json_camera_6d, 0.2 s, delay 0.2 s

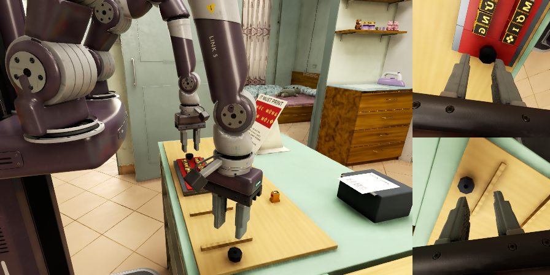R 46 167 451, 0 94 34, -81 -20 56, 36. L -56 34 823, -1 94 33, -92 12 -37, 33. Base. Camera 375, 0 -95 -32
{"right": {"position": [0.046, 0.167, 0.451], "rotation": [-0.590, 0.268, -0.761, -0.807, -0.201, 0.555], "gripper": 0.036}, "left": {"position": [-0.056, 0.034, 0.823], "rotation": [0.388, 0.309, -0.868, -0.921, 0.118, -0.370], "gripper": 0.033}, "base": [0.000, 0.000, 0.000]}

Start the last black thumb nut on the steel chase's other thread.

{"right": {"position": [0.055, 0.183, 0.428], "rotation": [-0.472, 0.279, -0.836, -0.882, -0.156, 0.445], "gripper": 0.036}, "left": {"position": [-0.060, 0.039, 0.810], "rotation": [0.456, 0.300, -0.838, -0.890, 0.140, -0.434], "gripper": 0.033}, "base": [0.000, 0.000, -0.001]}
